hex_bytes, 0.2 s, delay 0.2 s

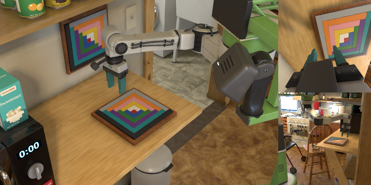R -91 834 1154, 3 100 -3, 72 -4 -70, 56. Base. Camera 1921, 0 60 80, 100 0 0

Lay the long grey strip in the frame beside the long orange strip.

80387171782881180168A800800800
